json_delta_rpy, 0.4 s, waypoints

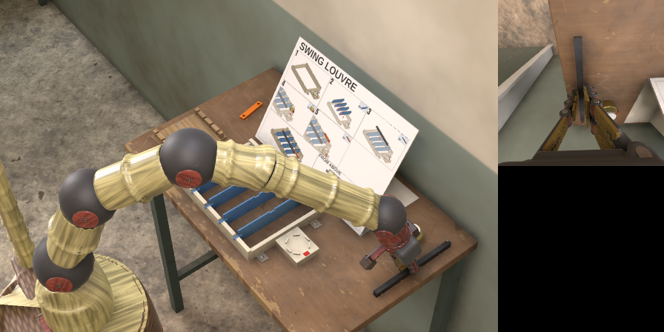R 725 -296 30, 37 6 -93, -14 99 1, 11. Base. Camera -43 -1093 1551, 29 61 -74, 88 -47 -4

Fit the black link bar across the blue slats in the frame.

{"arm": {"position": {"x": 0.7, "y": 0.2, "z": 10.7}, "grip": 0.00}, "base": {"forward": -0.1, "left": -0.2, "turn_left": 0.0}}
